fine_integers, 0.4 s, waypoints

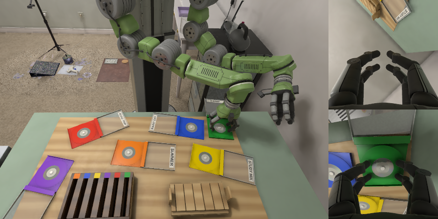R 505 132 25, 0 0 -100, 45 89 0, 57, tips 18 -37 146, 18 36 146, -18 36 146, -18 -38 146. L 647 244 196, 75 -59 -30, 24 67 -71, 13, tips 18 15 147, 18 -15 147, -18 -15 146, -18 15 146. Base. Camera 832 -314 662, -61 28 -75, 38 93 4
50498,13224,2490,7263,30531,21,5708,1826,-3680,14643,1842,3628,14627,-1842,3625,14644,-1842,-3772,14633,64687,24391,19556,-1685,20030,-10039,1343,1843,1469,14710,1842,-1474,14693,-1842,-1506,14640,-1842,1475,14614,0,0,0

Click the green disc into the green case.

50401,13183,4310,7282,30575,18,5869,1826,-3710,14645,1842,3744,14689,-1842,3782,14653,-1842,-3630,14662,64861,24466,19493,-1697,20041,-10048,1348,1843,1400,14709,1842,-1486,14689,-1842,-1512,14711,-1842,1423,14613,7,10,1
